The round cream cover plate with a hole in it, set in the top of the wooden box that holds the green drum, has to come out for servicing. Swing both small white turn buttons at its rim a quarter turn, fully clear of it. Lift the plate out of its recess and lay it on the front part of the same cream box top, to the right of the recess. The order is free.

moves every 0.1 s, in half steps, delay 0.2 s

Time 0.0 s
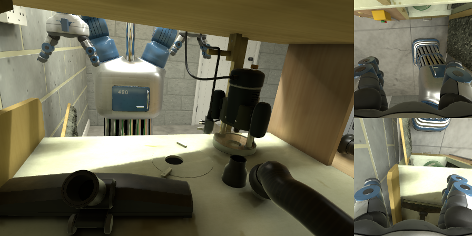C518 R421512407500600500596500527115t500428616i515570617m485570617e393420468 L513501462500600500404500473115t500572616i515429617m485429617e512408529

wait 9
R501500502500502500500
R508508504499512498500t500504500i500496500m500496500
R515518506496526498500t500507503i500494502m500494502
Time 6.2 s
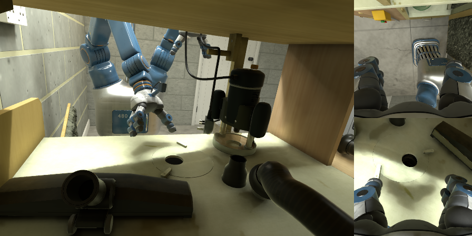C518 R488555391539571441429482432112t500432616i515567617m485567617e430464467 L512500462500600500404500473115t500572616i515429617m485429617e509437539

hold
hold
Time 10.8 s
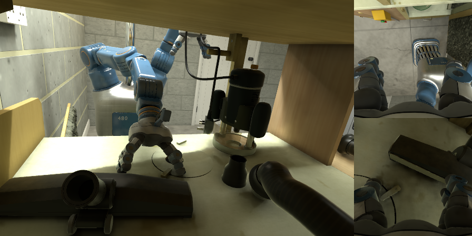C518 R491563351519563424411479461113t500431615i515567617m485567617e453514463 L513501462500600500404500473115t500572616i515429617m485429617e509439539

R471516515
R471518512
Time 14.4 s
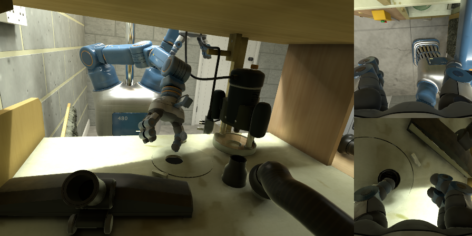C518 R495557374491577437418459461062t500456616i515540617m485540617e464508477 L513501462500600500404500473115t500572616i515429617m485429617e509439539

R495516484t500496500
R488530471
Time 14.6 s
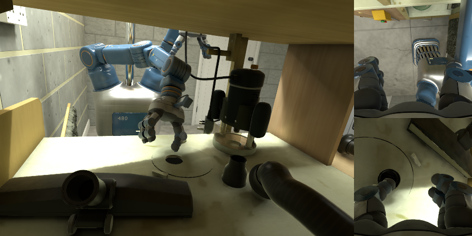C518 R495556374491577437418459461065t500455616i515543617m485543617e464508476 L513501462500600500404500473115t500572616i515429617m485429617e509439539

R487534477
R494528489
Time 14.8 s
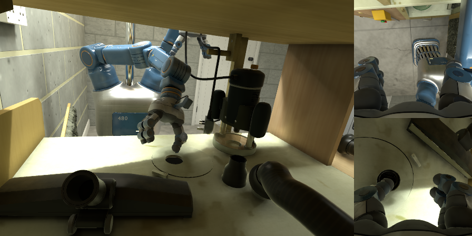C518 R494559372491577437417459461070t500453616i515545617m485545617e461511472 L513501462500600500404500473115t500572616i515429617m485429617e509439539

R498522497
R495522496
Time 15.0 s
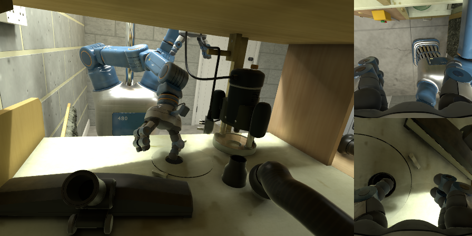C518 R493563369491577437417459461071t500452616i515546617m485546617e460513471 L513501462500600500404500473115t500572616i515429617m485429617e509439539

R494520495
R492518493
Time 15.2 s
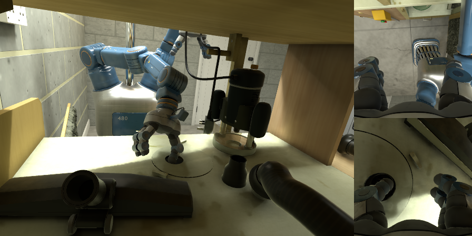C518 R492565369491577437418459461071t500452616i515546617m485546617e460514470 L513501462500600500404500473115t500572616i515429617m485429617e509439539

R492510493
R492504493t500502498i500498498m500498498
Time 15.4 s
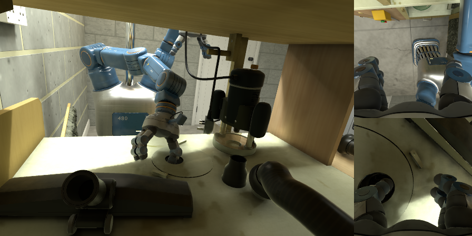C518 R492567368491577437418459461071t500452616i515546617m485546617e459516469 L513501462500600500404500473115t500572616i515429617m485429617e509439539

Rt500504500i500497500m500497500
R500496500t500510499i500493499m500493499
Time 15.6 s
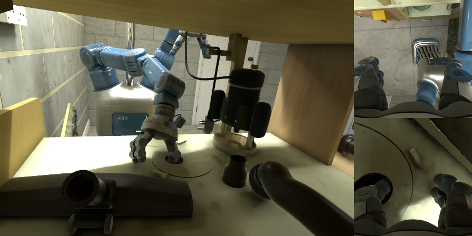C518 R491568367491577437417459461071t500452616i515546617m485546617e458516469 L513501462500600500404500473115t500572616i515429617m485429617e509439539

R503492500t500516498i500488499m500488499
R502490499t500519496i500486498m500486498
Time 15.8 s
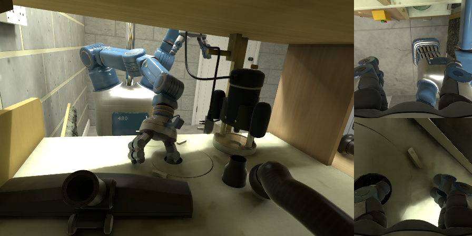C518 R491569367491577437417459461068t500454615i515544617m485544617e458516468 L513501462500600500404500473115t500572616i515429617m485429617e509439539

R496490498
R492492499502500499500t500508496i500493497m500493497
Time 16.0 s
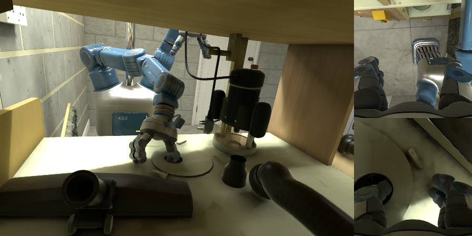C518 R491568367491577437418459461054t500462615i515538616m485538616e458516468 L513501462500600500404500473115t500572616i515429617m485429617e509439539

R489494496503500498500t500486500i500510499m500510499
R485498494504500495500t500481501
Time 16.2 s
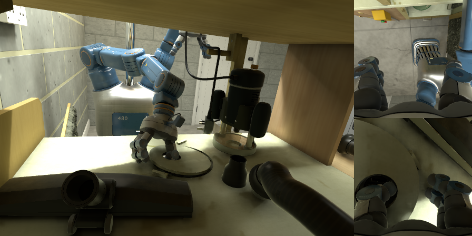C518 R490567367491577437417459461038t500471613i515532615m485532615e458515468 L513501462500600500404500473115t500572616i515429617m485429617e509439539

R481500495504500495500t500479501
R485498497506500495500t500485499
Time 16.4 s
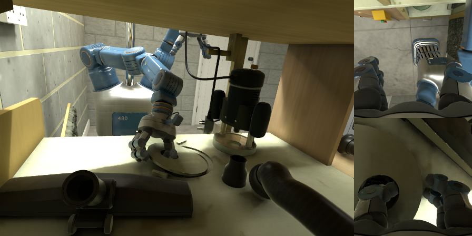C518 R489567366492578438417461461046t500466612i515534614m485534614e457514468 L513501462500600500404500473115t500572616i515429617m485429617e509439539

R492496503509502493500t500496500
R497496510514504492500t500503500
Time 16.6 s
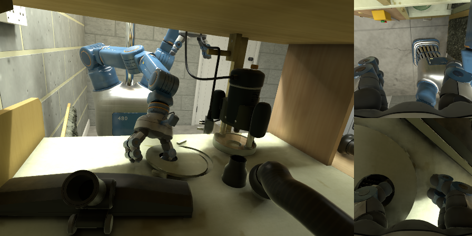C518 R487567366494580440416463460064t500454613i515540614m485540614e457512467 L513501462500600500404500473115t500572616i515429617m485429617e509439539

R503494513515504491500t500506500
R501494512515504491500t500507499i500497498m500497498
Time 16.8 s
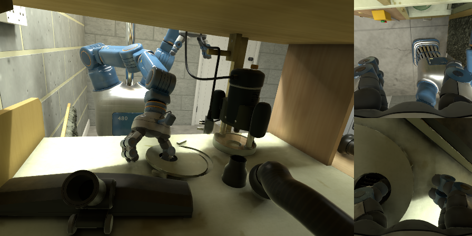C518 R486566366496582443415468459069t500450613i515542614m485542614e456511466 L513501462500600500404500473115t500572616i515429617m485429617e509439539

R505500509511502494500t500508497i500495497m500495497
R506504505i500495497m500495497
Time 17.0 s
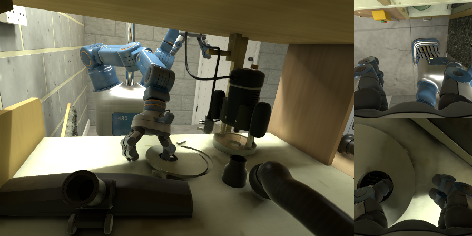C518 R487566367498586448413473459065t500454613i515542614m485542614e454510464 L513501462500600500404500473115t500572616i515429617m485429617e509439539

R508506504t500506497i500495497m500495497
R511504504t500505497i500495497m500495497
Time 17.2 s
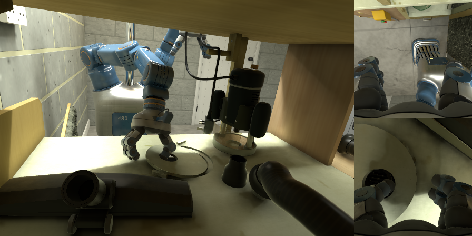C518 R487566368499587451412476459058t500458611i515539612m485539612e453510464 L513501462500600500404500473115t500572616i515429617m485429617e509439539

R508504504t500505498i500495498m500495498
R508504504t500502499i500498499m500498499
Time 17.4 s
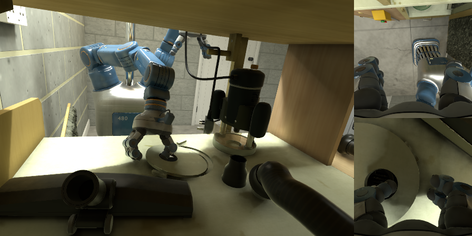C518 R488567369499587451412476459053t500461610i515537611m485537611e453511463 L513501462500600500404500473115t500572616i515429617m485429617e509439539

Rt500508497i500494498m500494498
R503502500t500502499i500498500m500498500
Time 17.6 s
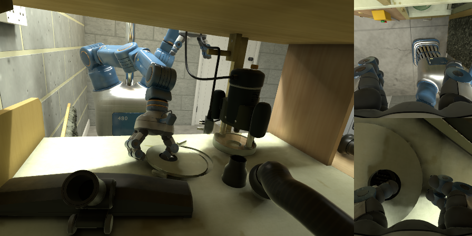C518 R489567369499587451412476459047t500464608i515534610m485534610e453512463 L513501462500600500404500473115t500572616i515429617m485429617e509439539

Rt500503500i500498500m500498500
Rt500506501i500494501m500494501
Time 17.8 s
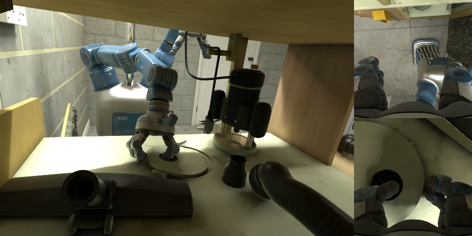C518 R490567369499587451412476459043t500467607i515532609m485532609e453512463 L513501462500600500404500473115t500572616i515429617m485429617e509439539

Rt500511500i500488500m500488500
Rt500512500i500488500m500488500
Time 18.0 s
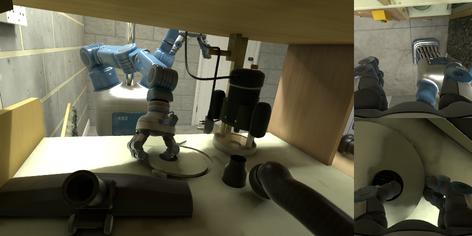C518 R490567369499587451412476459041t500468607i515531609m485531609e453513463 L513501462500600500404500473115t500572616i515429617m485429617e509439539

Rt500507500i500493500m500493500
R498500501t500505496i500495496m500496497
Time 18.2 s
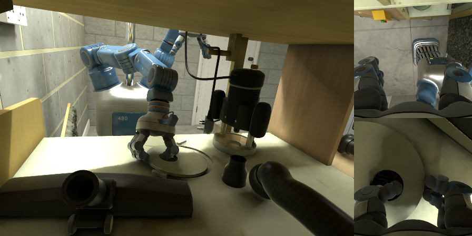C518 R490567369499587451412476459030t500473608i515526610m485526610e453513463 L513501462500600500404500473115t500572616i515429617m485429617e509439539

Rt500512489i499489491m500490492
Rt500517484i499485488m500486489
